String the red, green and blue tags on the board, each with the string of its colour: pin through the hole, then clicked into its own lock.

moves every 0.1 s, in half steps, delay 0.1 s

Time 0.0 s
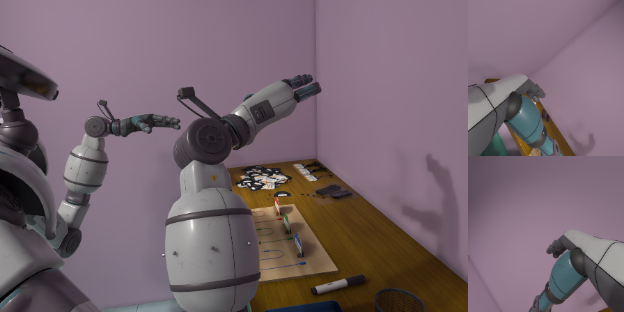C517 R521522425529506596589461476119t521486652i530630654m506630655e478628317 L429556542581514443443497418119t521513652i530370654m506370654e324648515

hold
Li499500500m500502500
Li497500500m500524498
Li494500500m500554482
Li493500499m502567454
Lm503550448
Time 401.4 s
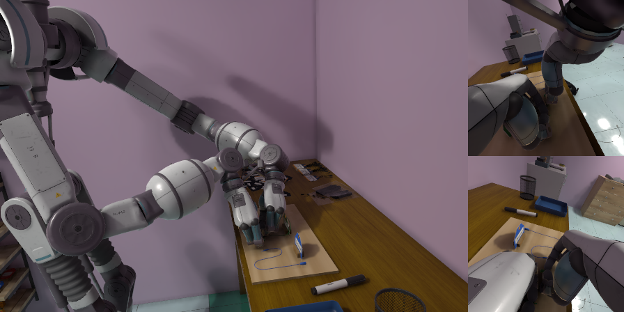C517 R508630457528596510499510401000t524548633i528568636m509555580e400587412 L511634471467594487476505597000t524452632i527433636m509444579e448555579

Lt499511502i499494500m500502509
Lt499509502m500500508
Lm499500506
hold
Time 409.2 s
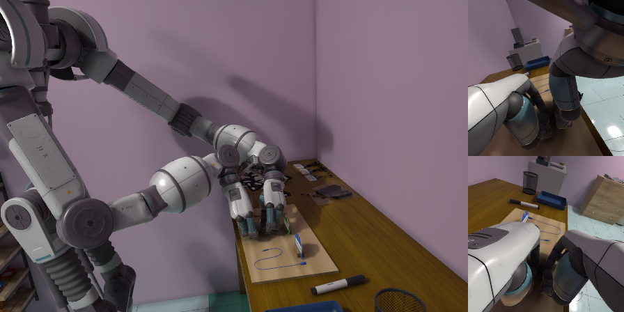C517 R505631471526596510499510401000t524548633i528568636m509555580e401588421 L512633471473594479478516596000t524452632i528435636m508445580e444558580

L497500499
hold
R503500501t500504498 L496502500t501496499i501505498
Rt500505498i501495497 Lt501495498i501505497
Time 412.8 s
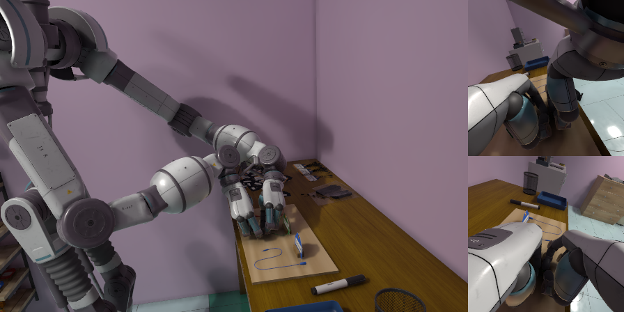C517 R505631471527596509499510401000t522548633i533568636m509556579e402588421 L512633471473594479478516596000t524451633i528435636m508444579e444558581

R496500497t501493500i497507500m500498508 Lt502491495i502511493
Rt502494500i496506500m500498509 Lm500500499
Ri496504500m500500507 Lm500500501
Rm500500506
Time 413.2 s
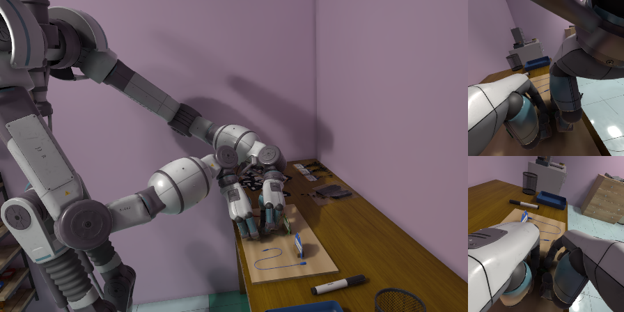C517 R504631471528595510499510401002t523541633i530575636m509554587e400589421 L512633471473594479478516596000t524451633i528435636m508444577e444558581

Ri496501500
hold
R497502499500498500500m500500501
R496502497500496500500i498500500 L501500497
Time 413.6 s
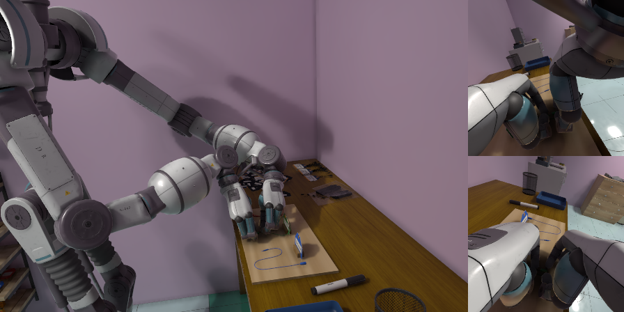C517 R504631471528595510499510401003t524541633i526576635m509554592e400588421 L512633471473594479478516596000t524451633i528435636m508444578e444558581

R496504497
R499506498 L501500497
R500506500 L501500497
hold
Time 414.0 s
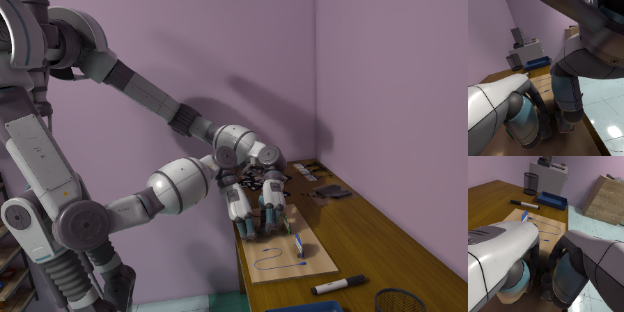C517 R504631470528595510501510401003t524541633i527574634m509554592e400589420 L512633470473594479478516596000t524451633i528435636m508444578e444558580

Ri498502501
hold
Ri498503501
Rt500503500i499499501
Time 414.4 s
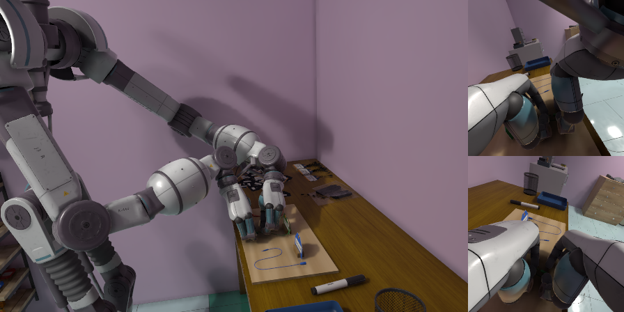C517 R504631471528595510501510401003t524541633i527574634m509554592e400589420 L512633470473594479478516596000t524451633i528435636m508444578e444558580

Rt500505500i500497501
Rt500505500
Rt500504500i500496501
Rt500504500i500496501
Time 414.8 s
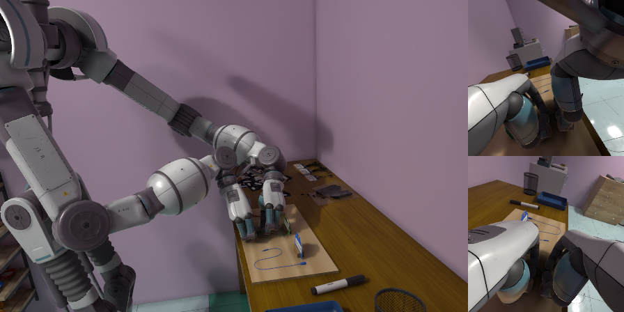C517 R504631470528595510501510401000t524545633i527572634m509554592e400589420 L512633470473594479478516596000t524451633i528435636m508444578e444558580

Ri500496501
Rt500504500i500496501
Rt500501499i500499500
Rt501503498i501497499m500500498
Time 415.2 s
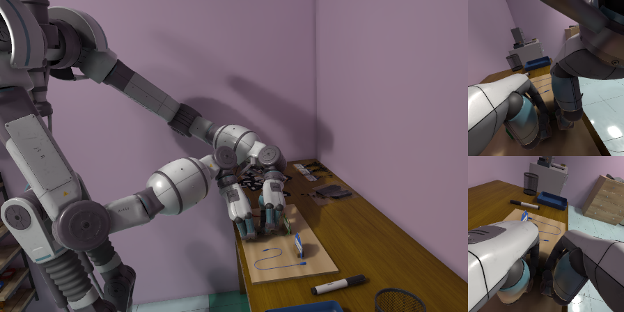C517 R504631470528595510501510401000t524547634i527568636m509554592e400589420 L512633470473594479478516596000t524451633i528435636m508444578e444558580

Rt501504498i501496498m500500496
hold
Ri500497499m500500496
hold
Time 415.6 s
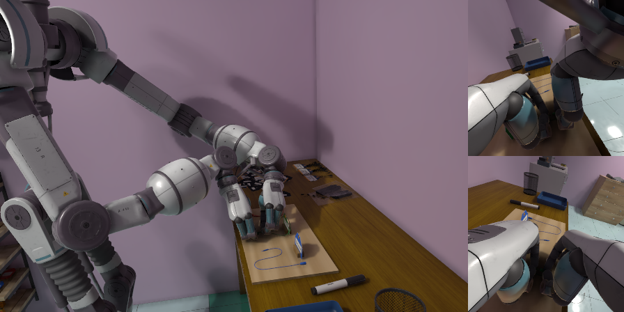C517 R504631470528595510501510401000t524547633i528568635m509554589e400589420 L512633470473594479478516596000t524451633i528435636m508444578e444558580

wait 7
Rm500500499
hold
hold
R500504500500494500500
R500502500500486500500
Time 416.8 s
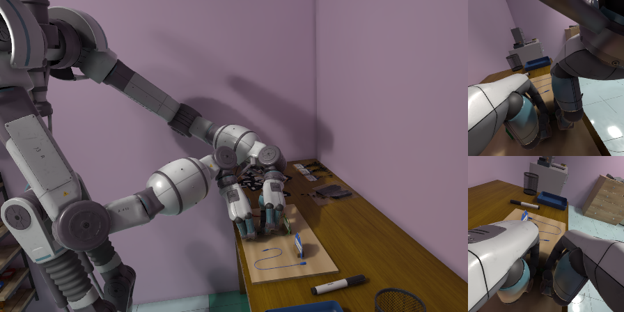C517 R504631471528595510501510401000t524548633i527568635m509554586e400589420 L512633470473594479478516596000t524451633i528435636m508444578e444558580

R500500500500484500500e501494472
R503498501500484500500 L500502500
Rm500500499
R500500500503496501500i501496498m500501497 L500502500
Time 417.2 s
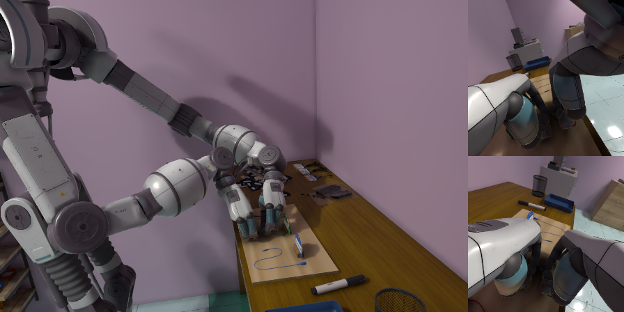C517 R504631470527596512512509401000t524548633i527568635m509554586e400588415 L512633470473594479478516596000t524451633i528435636m508444578e444558580

Ri500497498
R500500500t500503498
Rm500500499
Rm500500499
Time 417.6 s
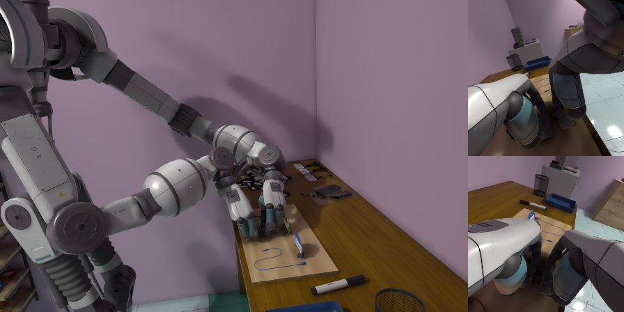C517 R504631471527595514513511401000t524548633i527568635m509555583e400588414 L512633470473594479478516596000t524451633i528435636m508444578e444558580

hold
R503500501 L498502501
hold
R503500501 L496502500
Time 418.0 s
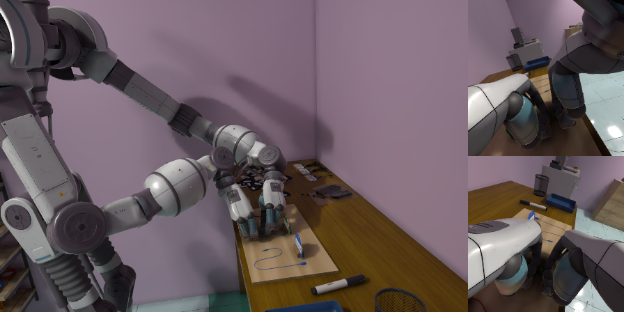C517 R504631471526595514513511401000t524548633i527568635m509555582e400588414 L512633470473594479478516596000t524451633i528435636m508444578e444558580

Lt502488494i503513492
Rt501504498m500500499 Lt502486492i503515490
Rt501505498i501496498m500500498 Lt503484491i504517489
Ri501495498 Lt503482489i504518487
